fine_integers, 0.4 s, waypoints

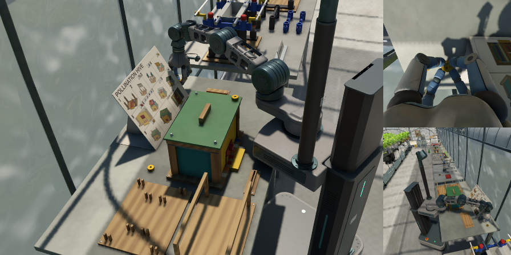R 764 23 34, -1 7 -100, 27 96 7, 21, tips 0 -19 156, 20 0 157, 0 21 157, -20 0 157. Base. Camera -544 1068 1061, 60 -50 -62, -68 -73 -7
76390,2269,3415,-4223,-30958,-1061,2095,0,-1904,15643,1961,0,15671,0,2091,15689,-2032,0,15669,0,0,0

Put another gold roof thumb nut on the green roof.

71850,724,11345,-7002,-30554,-487,615,0,-1119,15289,688,0,15020,0,704,15026,-711,0,15016,-6,0,4
